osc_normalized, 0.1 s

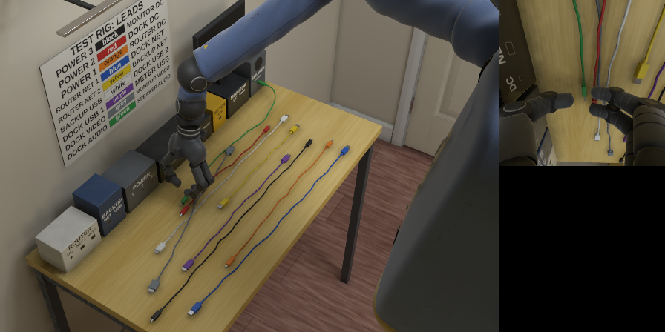R 839 -179 39, 0 22 -98, -100 2 1, 25, tips 0 -25 159, 15 23 160, -15 23 160. Base. Camera -12 810 1370, 39 -61 -69, -84 -55 0

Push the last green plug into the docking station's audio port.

[-0.002, -0.003, -0.042, 0.009, -0.008, 0.072, 0.66, 0.000, 0.000, 0.000, 0.000, 0.000, 0.000, 0.000, 0.000, 0.000, 0.000, 0.000, 0.000]
